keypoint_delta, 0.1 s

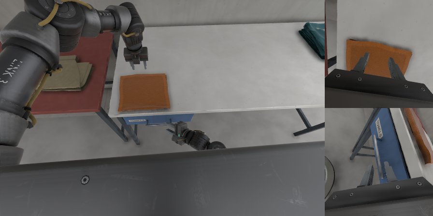R 34 722 261, -64 55 53, -4 -72 69, 31. L -127 544 548, -1 99 14, 100 0 5, 55. Base. Camera 1447, 0 88 47, 100 0 0

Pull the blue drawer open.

R496503503 L500500500 B500500500
